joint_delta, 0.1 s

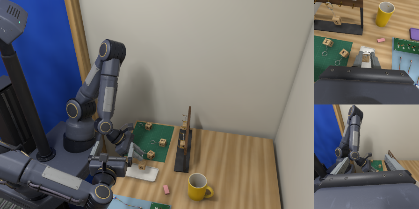R joints 12 28 15 92 54 92 64, 413 -52 1174, -33 94 -7, 94 33 1, 110. L joints -7 29 24 140 73 -57 135, 401 142 925, 65 19 -74, 28 -96 0, 24. Torso joints 503. Camera 841 -616 1883, -33 72 -61, 91 41 -2

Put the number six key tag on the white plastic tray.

R500500500499500500500500 L501521494503476491523476
